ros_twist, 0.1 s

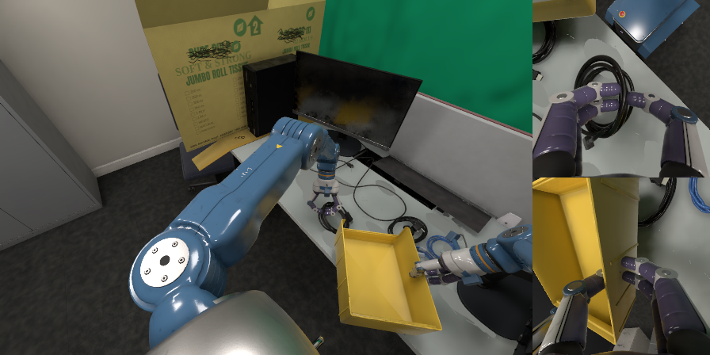R 584 23 146, -34 35 -87, 64 -59 -49, 0, tips 0 -9 144, 12 8 145, -12 8 145. L 571 343 67, -24 -38 -89, -69 72 -12, 6, tips 0 15 130, 12 -9 131, -12 -9 131. Camera 126 66 770, 38 58 -72, 82 -57 -2

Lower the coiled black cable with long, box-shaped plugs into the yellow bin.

right_twist: {linear: {x: 0.000, y: 0.000, z: 0.000}, angular: {x: 0.00, y: 0.00, z: 0.00}}
right_gripper: {position: 0.000}
right_thumb: {thumb_x: 0.000, thumb_y: 0.000, thumb_z: 0.000}
right_index: {index_x: 0.000, index_y: 0.000, index_z: 0.000}
right_middle: {middle_x: 0.000, middle_y: 0.000, middle_z: 0.000}
left_twist: {linear: {x: 0.060, y: -0.021, z: 0.210}, angular: {x: -0.03, y: 0.18, z: 0.56}}
left_gripper: {position: 0.000}
left_thumb: {thumb_x: 0.000, thumb_y: 0.000, thumb_z: 0.000}
left_index: {index_x: 0.000, index_y: 0.000, index_z: 0.000}
left_middle: {middle_x: 0.000, middle_y: 0.000, middle_z: 0.000}
